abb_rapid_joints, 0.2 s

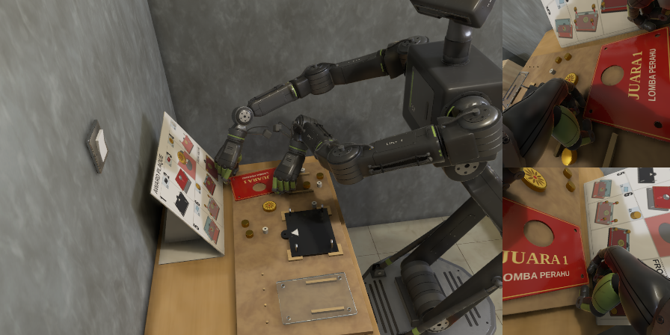R joints 70 25 -78 46 101 -47 -58, 665 -169 10, 17 -6 -98, 46 89 3, 12, tips 17 29 106, 17 69 110, 6 44 73, -10 40 65, -22 39 58. L joints 70 -11 -95 66 42 -104 125, 487 -75 8, 1 0 -100, -68 -73 -1, 12, tips 14 -28 107, 17 -65 108, 6 -43 74, -10 -40 66, -21 -39 60. Torso joints 420. Base. Camera 554 1105 992, 2 -80 -59, -99 6 -11
T_ROB_R: MoveAbsJ [70.1,25.3,-78.4,45.9,100.8,-46.7,-57.8], vmax, fine, tool0;
T_ROB_R: g_MoveTo 12.5;
T_ROB_R: Set_thumb [16.6,28.6,106.5];
T_ROB_R: Set_index [16.7,68.5,109.5];
T_ROB_R: Set_middle [6.3,43.5,72.6];
T_ROB_R: Set_ring [-9.9,40.1,64.6];
T_ROB_R: Set_little [-21.5,39.0,58.2];
T_ROB_L: MoveAbsJ [70.1,-11.0,-94.9,66.4,41.6,-103.6,125.1], vmax, fine, tool0;
T_ROB_L: g_MoveTo 11.9;
T_ROB_L: Set_thumb [13.8,-27.5,106.9];
T_ROB_L: Set_index [17.4,-65.5,107.9];
T_ROB_L: Set_middle [6.3,-43.4,74.3];
T_ROB_L: Set_ring [-9.8,-40.2,66.1];
T_ROB_L: Set_little [-21.4,-39.1,59.6];
Set_torso [419.7];
Set_base [0.0,0.0,0.0];

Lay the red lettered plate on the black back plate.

T_ROB_R: MoveAbsJ [69.9,25.3,-78.6,46.6,101.0,-47.1,-57.9], vmax, fine, tool0;
T_ROB_R: g_MoveTo 0.0;
T_ROB_R: Set_thumb [17.6,38.6,102.5];
T_ROB_R: Set_index [18.7,57.5,103.5];
T_ROB_R: Set_middle [6.3,43.5,69.6];
T_ROB_R: Set_ring [-9.9,40.1,61.6];
T_ROB_R: Set_little [-20.5,40.0,55.2];
T_ROB_L: MoveAbsJ [70.1,-11.6,-95.0,64.5,41.3,-102.4,124.4], vmax, fine, tool0;
T_ROB_L: g_MoveTo 8.5;
T_ROB_L: Set_thumb [21.8,-30.5,105.9];
T_ROB_L: Set_index [17.4,-63.5,108.9];
T_ROB_L: Set_middle [6.2,-43.4,74.6];
T_ROB_L: Set_ring [-9.9,-40.4,66.5];
T_ROB_L: Set_little [-21.2,-39.1,59.5];
Set_base [0.1,0.0,0.0];
